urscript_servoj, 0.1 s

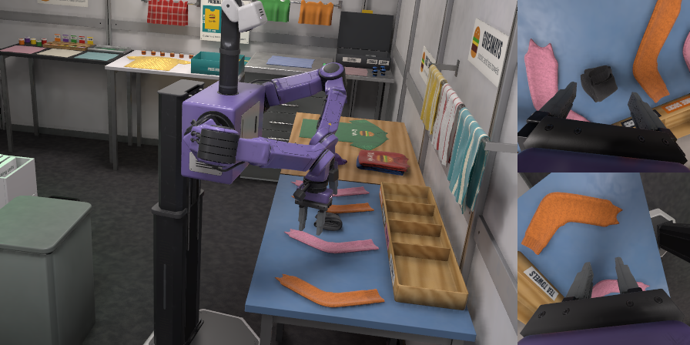R joints 129 63 46 128 -56 -88 0, 399 -241 942, 0 0 -100, -99 13 0, 42. L joints 112 25 61 121 -62 -87 94, 386 75 905, 10 15 -98, 37 91 18, 94. Torso joints 746. Base. Camera 637 -1746 1709, -24 90 -37, 96 28 6
servoj([2.2574, 1.1013, 0.8025, 2.2371, -0.9765, -1.5332, 0.0039]) # right
rq_move(142) # right
servoj([1.9582, 0.4367, 1.0710, 2.1044, -1.0768, -1.5158, 1.6391]) # left
rq_move(0) # left
set_torso([0.746])
set_base([0.000, 0.000, 0.0000])

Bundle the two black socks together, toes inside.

servoj([1.9510, 0.4741, 1.0663, 2.0804, -1.0602, -1.4635, 1.6892]) # left
set_base([0.000, 0.000, -0.0003])
